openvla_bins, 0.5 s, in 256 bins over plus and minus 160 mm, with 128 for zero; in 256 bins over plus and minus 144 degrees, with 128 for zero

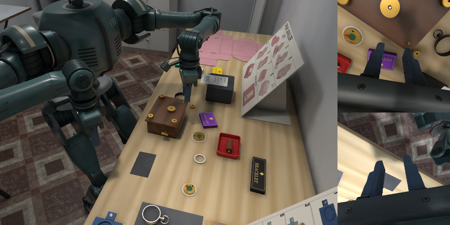R -217 73 714, -2 77 64, -52 -55 65, 31. L 65 -62 908, -2 78 63, -10 -62 78, 31. Base. Camera 646, 2 -77 -63

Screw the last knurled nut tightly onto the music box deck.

128 128 128 128 128 128 72 154 122 195 129 95 101 72 128 128 128
